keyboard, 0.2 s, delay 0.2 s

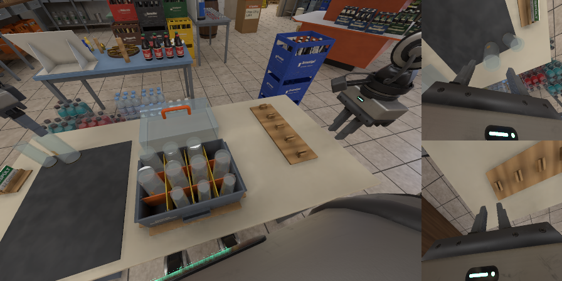R 359 289 273, 0 100 1, -4 -1 100, 22. L -527 296 295, 0 100 0, -91 0 42, 69. Base. Head -19 50. Camera 461, 0 77 64, 100 0 0

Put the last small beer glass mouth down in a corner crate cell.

L> f14
